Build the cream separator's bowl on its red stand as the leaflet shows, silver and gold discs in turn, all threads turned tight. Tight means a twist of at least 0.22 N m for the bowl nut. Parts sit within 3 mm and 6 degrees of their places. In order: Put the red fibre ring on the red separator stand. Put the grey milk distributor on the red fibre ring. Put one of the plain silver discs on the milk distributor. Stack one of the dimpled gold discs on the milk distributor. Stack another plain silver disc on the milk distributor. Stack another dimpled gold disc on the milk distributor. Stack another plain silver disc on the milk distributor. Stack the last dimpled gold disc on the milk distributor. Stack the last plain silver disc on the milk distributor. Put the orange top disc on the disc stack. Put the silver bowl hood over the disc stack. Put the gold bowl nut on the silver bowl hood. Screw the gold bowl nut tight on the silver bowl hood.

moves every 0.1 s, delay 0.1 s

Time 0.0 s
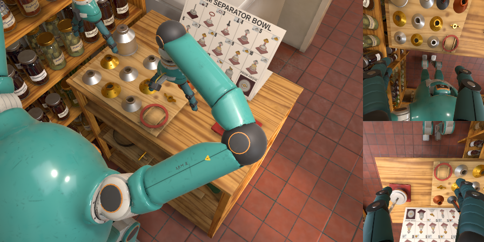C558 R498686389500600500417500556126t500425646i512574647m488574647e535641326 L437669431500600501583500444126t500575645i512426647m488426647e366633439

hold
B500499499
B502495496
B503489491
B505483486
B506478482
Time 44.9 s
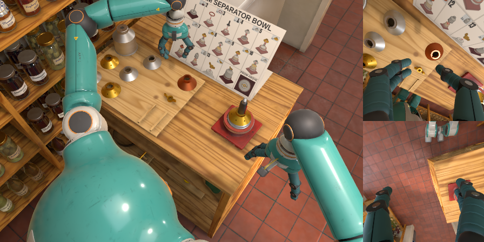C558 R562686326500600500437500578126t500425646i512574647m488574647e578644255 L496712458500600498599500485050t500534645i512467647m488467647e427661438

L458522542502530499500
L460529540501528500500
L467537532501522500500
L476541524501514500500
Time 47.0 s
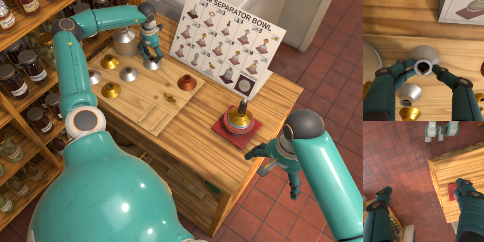C558 R562686326500600500437500578126t500425646i512574647m488574647e578644255 L473743481500600500579500439032t500525646i512476648m488477647e413670438

L500499500t500496499i500505499m500502500
L500488500t500492498i500506498m500504498
L501475500500499500500i500506498
L503459498500496500500t500492498i500507498m500505498
L506449494500492500500t500492498i500508498
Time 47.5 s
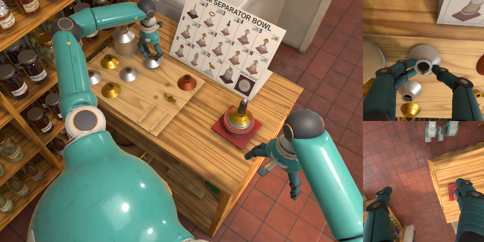C558 R562686326500600500437500578126t500425646i512574647m488574647e578644255 L473738481500600500579500439030t500525645i512477647m488479646e413669438

L515447485500486500500t500491498m500506499
L524451476500480500500t500490498i500509498
L533461467500477501500t500490497i500510497m500507498e519487501
L539471461499477501500t500489497i500511497m500508498e524486501
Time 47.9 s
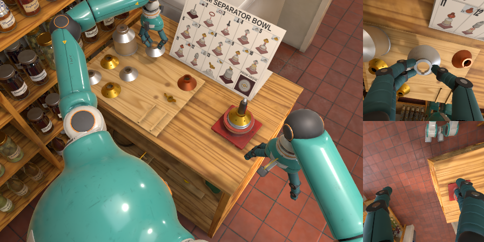C558 R562686326500600500437500578126t500425646i512574647m488574647e578644255 L479716475500600501590500456029t500524645i512477647m488479646e414665437

L543480458499476500500
L544485457500475500500t500487496i500512496m500509497
L544487456500475500500
L544488456500476500500t500486495i500514496m500510497
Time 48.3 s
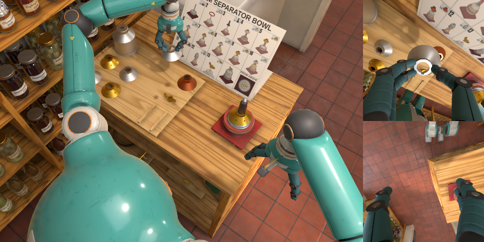C558 R562686326500600500437501578126t500425646i512574647m488574647e578644255 L497706458500600500600500490028t500523645i512477647m488479646e426660438

L545488456500476500500t500485495m500511497e539487495
L544487457499475500500t500484494i500515495m500511496
L544487456499475499500
L544488456500475500500
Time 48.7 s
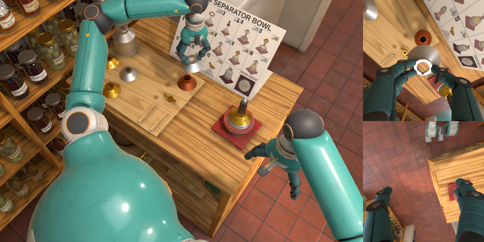C558 R562686326500600500437500578126t500425646i512574647m488574647e578644255 L516700439499600500597500526028t500523645i512478647m488479646e443655436

L544487456500475500500
L544486456500476500500e545486477
L544487456500477499500e543485473
L544488457500478499500
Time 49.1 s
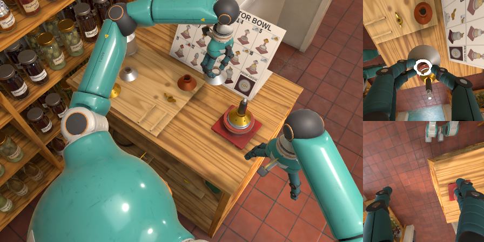C558 R562686326500600500437501578126t500425646i512574647m488574647e578644255 L536695420499600500581501559028t500523645i512478647m488479646e463650429

L539491462500484500500
L533496467500490500500
L523504477500495499500
L515513485
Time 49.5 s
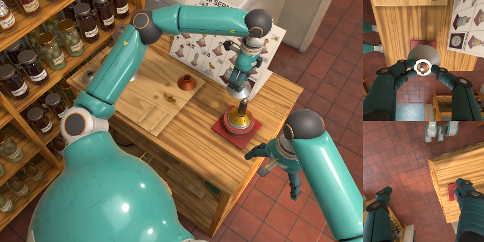C558 R562686326500600500437500578126t500425646i512574647m488574647e578644255 L553691404499600500564500576028t500523645i512478647m488479646e480646417

L507519494
L502520498
L500512500
hold
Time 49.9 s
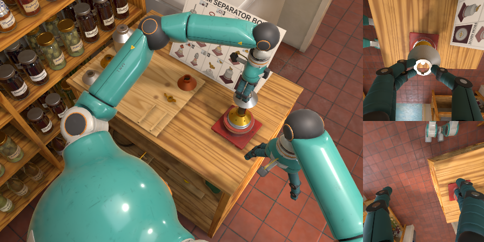C558 R562686326500600500437500578126t500425646i512574647m488574647e578644255 L557698400500600500563500577028t500523645i512478647m488479646e484649416

hold
L499511502497500501500
L499521502494500503500
L499523502495500502500
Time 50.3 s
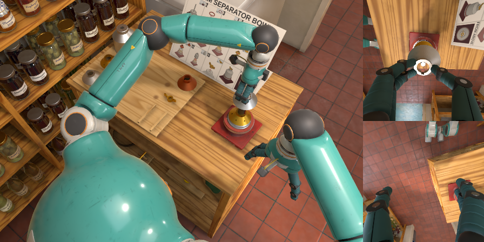C558 R562686326500600500437500578126t500425646i512574647m488574647e578644255 L557700400500600499563501577028t500523645i512478647m488479646e484651417

L500518500
L500516500500500500500
L500516500
L500520500
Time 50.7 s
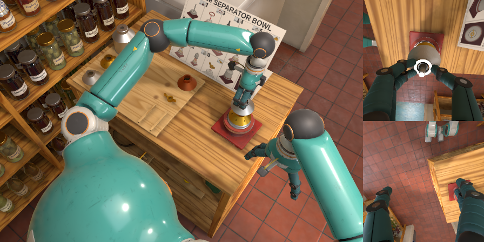C558 R562686326500600500437500578126t500425646i512574647m488574647e578644255 L557709400498600494563506577028t500523645i512478647m488479646e484655419

L499523500
L499523500
L499521501
L499514501
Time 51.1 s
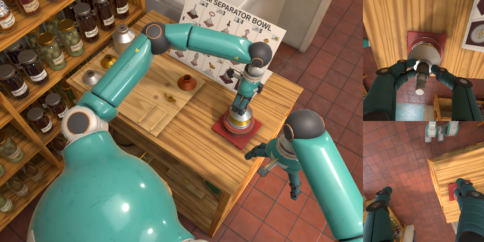C558 R562686326500600500437500578126t500425646i512574647m488574647e578644255 L557718400498600494563506577028t500523645i512478647m488479646e485659421

hold
hold
hold
L499499500t500492498i500508498m500506499
L499498500t500501500i500501500m500501500
